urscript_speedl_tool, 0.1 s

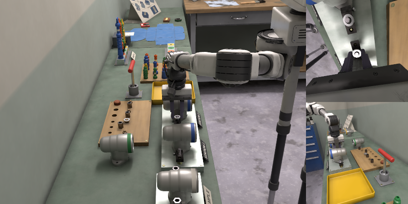R 62 673 1167, 0 100 -4, -100 0 4, 23. Base. Camera 746, -2 46 89, 100 5 0

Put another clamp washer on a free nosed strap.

speedl(in_tool([-0.002, 0.001, 0.024, 0.00, 0.00, 0.00]), a=5)
rq_move(255)
set_base([0.000, 0.000, 0.00])
